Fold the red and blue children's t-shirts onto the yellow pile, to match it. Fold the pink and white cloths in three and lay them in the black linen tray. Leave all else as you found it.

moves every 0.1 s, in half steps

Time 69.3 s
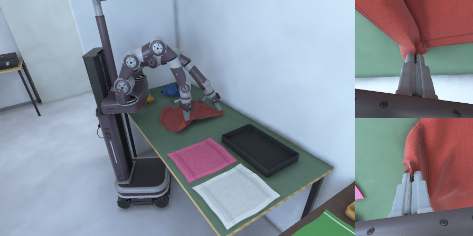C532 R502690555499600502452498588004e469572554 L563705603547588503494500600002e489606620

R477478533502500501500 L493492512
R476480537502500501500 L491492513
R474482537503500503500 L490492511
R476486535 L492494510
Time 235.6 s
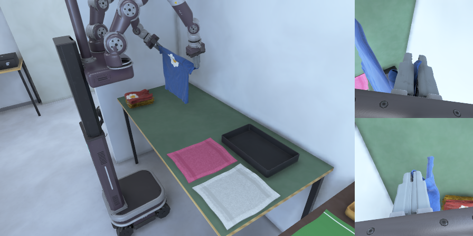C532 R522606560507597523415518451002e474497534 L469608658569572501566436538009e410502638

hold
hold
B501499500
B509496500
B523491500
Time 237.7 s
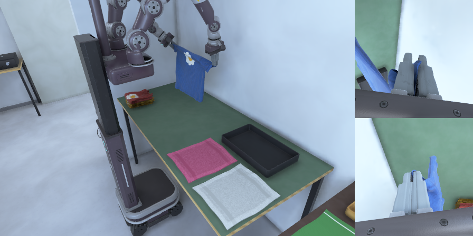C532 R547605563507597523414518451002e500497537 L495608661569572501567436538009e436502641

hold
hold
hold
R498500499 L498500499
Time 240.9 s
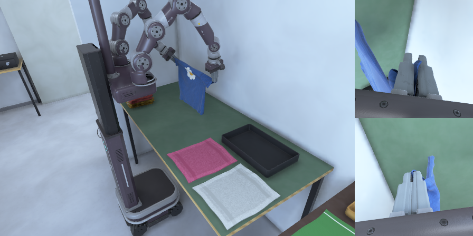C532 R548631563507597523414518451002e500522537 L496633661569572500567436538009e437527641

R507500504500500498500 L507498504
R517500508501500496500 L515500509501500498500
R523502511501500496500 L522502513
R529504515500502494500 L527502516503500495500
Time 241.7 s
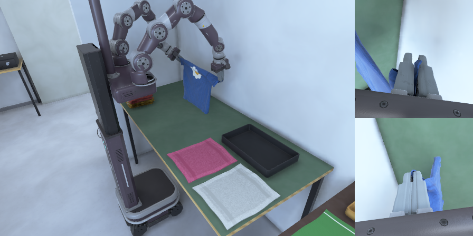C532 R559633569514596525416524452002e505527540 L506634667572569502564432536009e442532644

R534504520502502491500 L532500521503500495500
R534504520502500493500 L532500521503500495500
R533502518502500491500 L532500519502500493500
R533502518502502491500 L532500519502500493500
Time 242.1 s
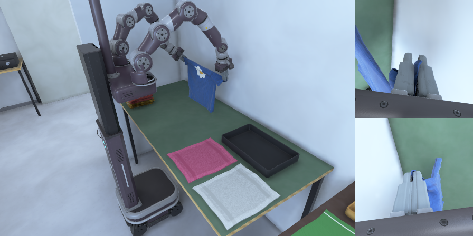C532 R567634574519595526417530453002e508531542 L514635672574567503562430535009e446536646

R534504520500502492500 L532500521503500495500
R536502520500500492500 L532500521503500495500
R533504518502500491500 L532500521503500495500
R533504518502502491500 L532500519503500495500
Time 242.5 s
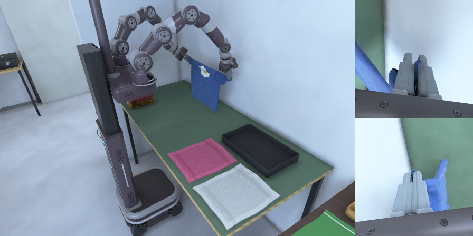C532 R574635579524593527418534453002e511536545 L522636676576565504560427534009e449540648

R535502518502502491500 L532500519503500495500
R533502518502500491500 L532500519503500495500
R533502518502500491500 L532500519501498496500
R531502517502500493500 L527500518501498496500
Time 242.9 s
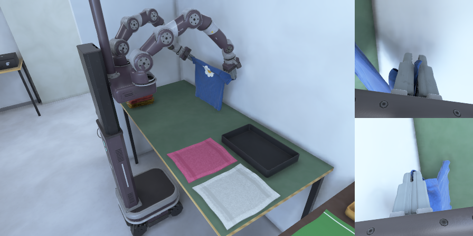C532 R582636583529592528420539454002e514541547 L529637680578562505558425533009e452545650

R524502515502502493500 L523500517503500495500
R517500510 L515500511
R510498506499500496500 L508498506
L502496501500500498500
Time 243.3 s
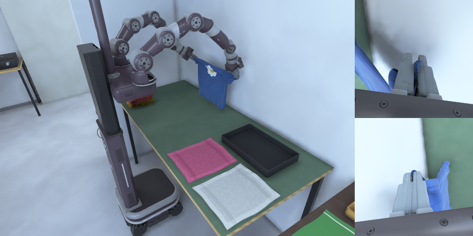C532 R586637586532591528421542455002e515544548 L534637683579561506556424532009e454548651

R500498498
hold
hold
hold
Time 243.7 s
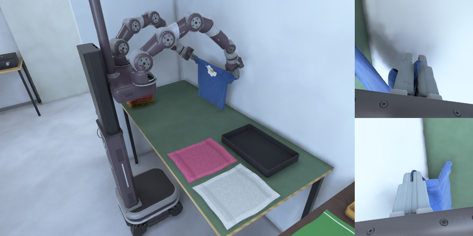C532 R587636586532590528421542455002e515544548 L534637683579561506556424532009e454548651

hold
hold
hold
hold
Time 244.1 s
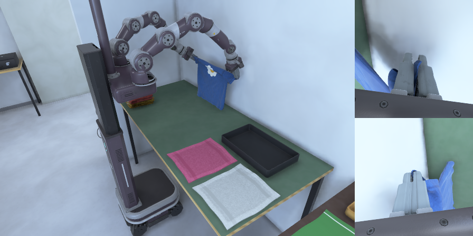C532 R587637586532590528421542455002e515544548 L534637683579561506556424532009e454548651

hold
hold
hold
hold
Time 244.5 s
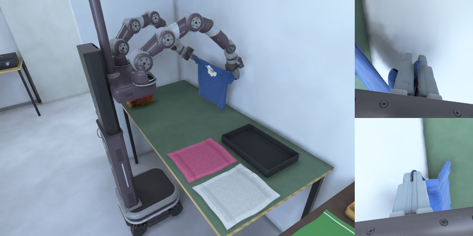C532 R587637586532590528421542455002e515544548 L534637683579561506556424532009e454548651

hold
hold
hold
hold
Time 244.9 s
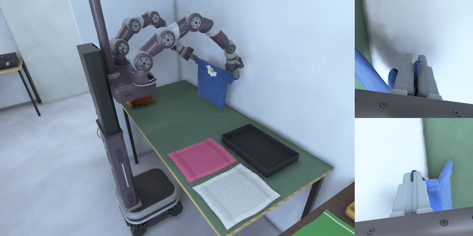C532 R587637586532590528421542455002e515544548 L534637683579561506556424532009e454548651

hold
hold
R495502495 L493500498
R490506492498502500500 L488506495
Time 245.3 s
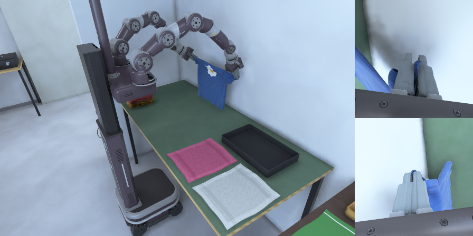C532 R586637586532591528421542455002e515544548 L533638683579561506556424532009e454548651

R483512488497502503500 L481512490
R475518484495502505500 L474520486
R468524479493502506500 L469526483499500502500
R466528478491502506500 L467528482
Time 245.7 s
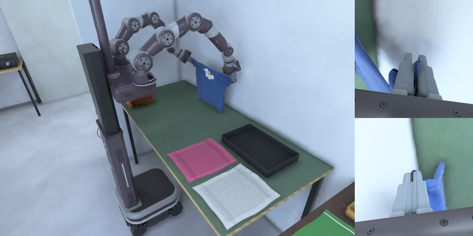C532 R581642583529593524419537454002e515544548 L528643680579561506557424533009e453549651

R464530478491502506500 L464528480
R464528478491500506500 L464528480
R464528478491500504500 L466528480498502500500
R466528478491502504500 L466530480
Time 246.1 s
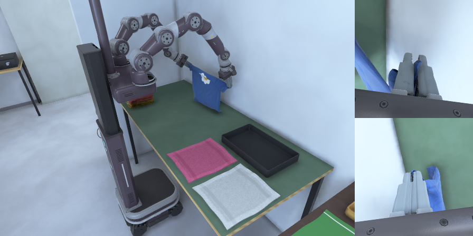C532 R573649578525595518417530453002e514544549 L521649676578562505557425533008e452551651

R466528480491502506500 L464530480499500502500
R464530480489502507500 L464528480
R464530478491502506500 L464528480500500502500
R464530478493500506500 L464530480500500502500
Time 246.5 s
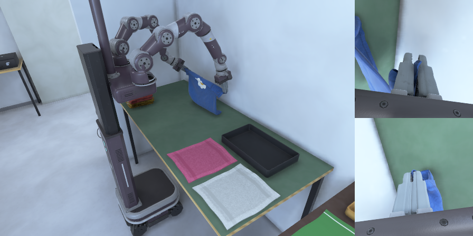C532 R566656574520597512415523452002e514545550 L513656672577563506558426533008e451554652

R466530480493500506500 L467532482500498502500
R466530480493500506500 L467532482500498502500
R468530479493500506500 L467530482501498504500
R468530479493500506500 L466530480
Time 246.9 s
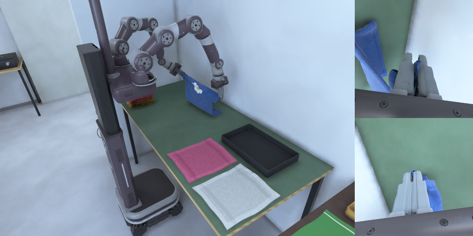C532 R559663570516599507415517451002e515547550 L506664668576565507559427533008e450558652

R466530480493502506500 L466532480500498502500
R466530480495502505500 L467532482500496502500
R466530480495500505500 L467530482500496502500
R466530480493500506500 L467530482501498504500
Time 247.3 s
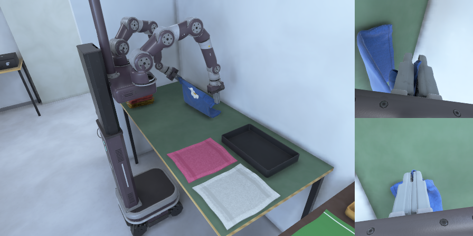C532 R552670566511599503414511451002e516550551 L499671664574566510560428534008e449563652

R466530480493500506500 L467530482
R466532480493500506500 L465532482500498502500
R468530479493500506500 L465530482500498502500
R466528480493500506500 L466530480501498504500
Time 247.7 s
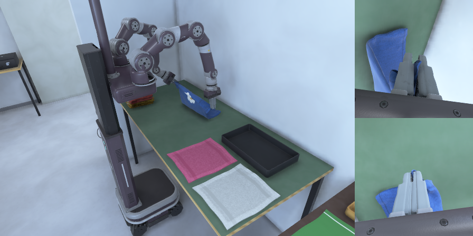C532 R545677562507600498413505450002e517555552 L492678660573568511561429535008e448569653

R464528480495500505500 L466530480501498504500
R466528480495500505500 L466530480501498504500
R466528480495500505500 L464530480499496504500
R466528480495500505500 L464528480501496504500
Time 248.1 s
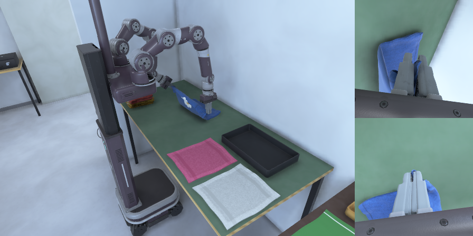C532 R537684558502600495413499450002e517559552 L485685656570570513563431536008e447575653

R464528478493500506500 L462528481501498504500
R464528478493500506500 L464528480501498504500
R464528480495500505500 L464528480499498504500
R464528480495500505500 L464528480501498504500
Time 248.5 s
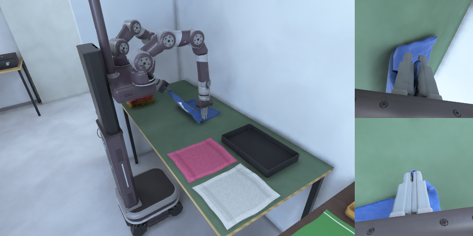C532 R530691553498600490413493450002e517565552 L477691652568572514564433537008e446581653

R466528480495500505500 L464530480501498506500
R466528478495500505500 L464530480501498506500
R466528478495500505500 L464530480499496504500
R464528480495500505500 L465530482499496504500
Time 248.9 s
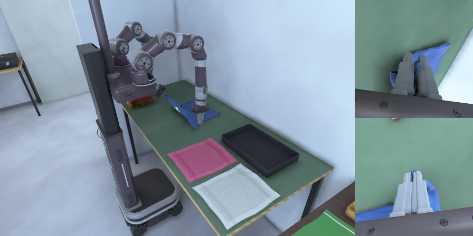C532 R522697549494599487414488451002e517571552 L469699647564575516566435538008e444588652

R467530482495500505500 L467530482499498504500
R468532481e500520500 L468532481499500504500e489536507
R471528483497500503500 L471530483
R473524484 L474526486499500502500
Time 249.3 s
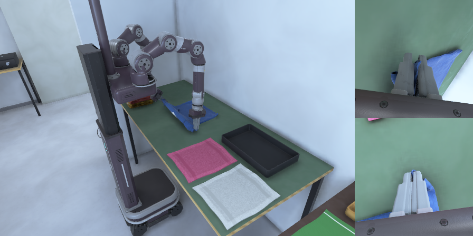C532 R516704545491598484414484451002e517578552 L463706644562577516567437538008e441596653

R483518490499500502500 L481516490499500502500
R490510492 L488510495499500502500
R495504495
L498500499
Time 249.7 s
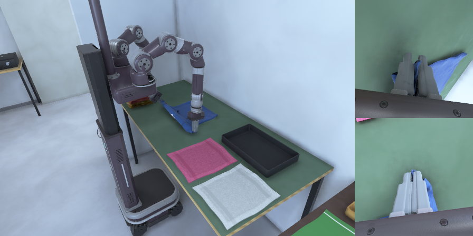C532 R514707544490598484414483451002e516581551 L461708643561578515568438539008e440598653

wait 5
L500496500
hold
hold
hold
hold
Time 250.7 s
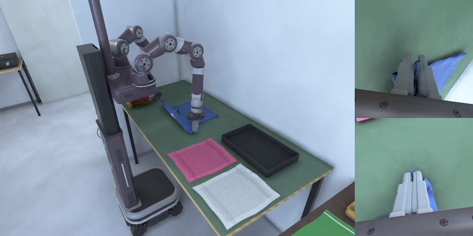C532 R514706544490598484414483451002e516581551 L461708643561577515568438539008e440598653

R498498499500500500524 L498500500500500500525
hold
L498498499
hold
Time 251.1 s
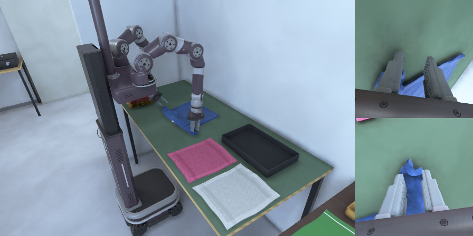C532 R514706544490598484414483451026e516581551 L461708643561578515568438539033e440598653

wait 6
R500500500
hold
hold
hold
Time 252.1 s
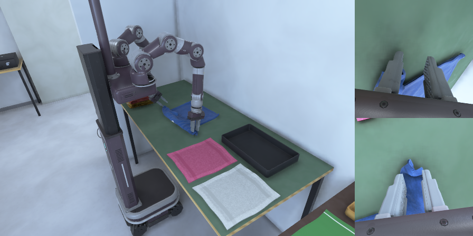C532 R514707544490598484414483451026e516581551 L461708643561578515568438539033e440598653

R501496496 L497496503
R502496491 L493494506
R506494482 L486490512
R509490477 L484486517
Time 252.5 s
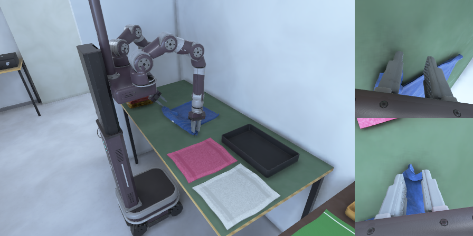C532 R516706542490598484414483451026e517580549 L459706645561578515568438539033e437597655

R507484480 L485480516
R507480486 L488476511
R506476490 L489472505
R502474491 L491468504
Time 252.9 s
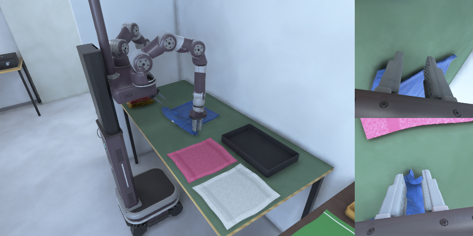C532 R517701539490598484414483451026e518576546 L457701647561578515568438539033e432592659

R500468494 L495464503
R499466494 L494462501
R501466496 L496462501
R499468496 L498466500
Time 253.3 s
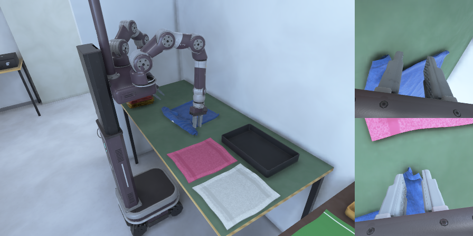C532 R518694538490598484414483451026e518569545 L456693648561578515568438539033e431584660

R500476498 L500476500
R498486499 L500484498
R498492499
L498496499
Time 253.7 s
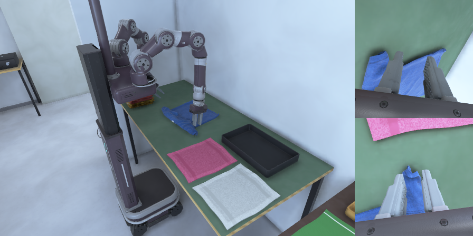C532 R518691538490598484414483451026e518566545 L456690648561578515568438539033e431580660

hold
hold
R502496501500500500540 L502502508501502504540
R510492508500500498540 L506506517500502508540
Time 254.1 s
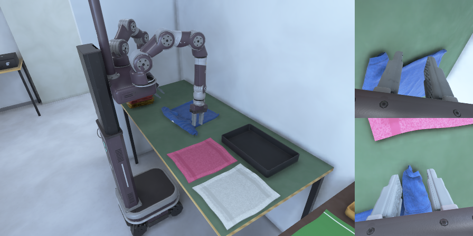C532 R518691539490598484414483451055e518565545 L457691649560579515570440538050e431580661

R520488515499500496540 L512510530500502515540
R531480523499500494500 L517512541499504521514
R536474530500500494500 L528508547501504527500
R540470537500502492500 L538502546501504529500
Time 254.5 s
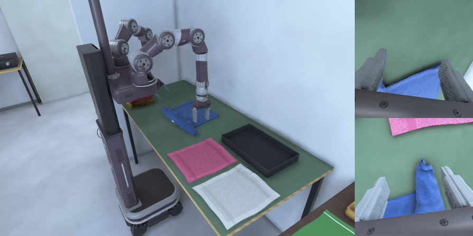C532 R525686545494598484413487452080e518562549 L462693658546588513580452537080e438575659

R537466542500502494500 L549490539499500529500
R535464547503500495500 L554480534499498527500
R531464550505500495500 L555470530498496525500
R527464551505500495500 L553464524498494523500
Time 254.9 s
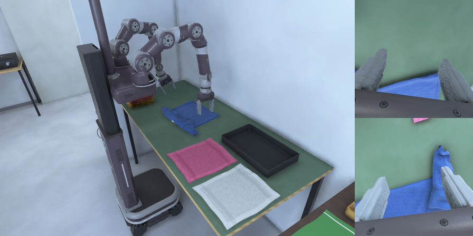C532 R533679556498599485413491452080e516556554 L474689666528595512587470539080e450566653

R521464550505500497500 L554458509497494521500
R516466548506500499500 L552456495494496518500
R512474538506500499500 L545462489495496514500
R508480531 L533470485496496509500
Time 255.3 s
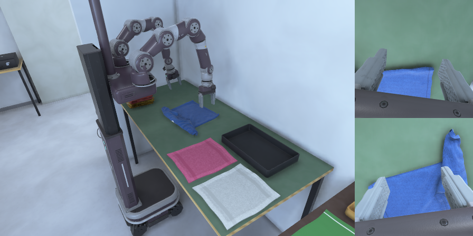C532 R537672566500599489413495452080e513551558 L485680665515598510589482543080e459557648

R504482526504500499500 L527472485498496507500
R503480528506500499500 L526470481498496509500
R504476534506500500500 L531462474494496510500
R503472538506500500500 L536456464492498508500
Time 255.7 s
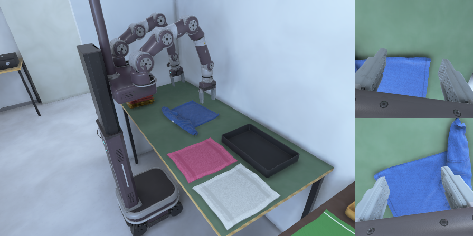C532 R538668573500600493413496452080e511549559 L491673661508599507588490546080e465551644

R502472543508500500500 L541452457492498508500
R502472541508498500500 L539452457492496508500
R501476535508498500500 L533456461491496506500
R499480529506500500500 L526462465493496506500
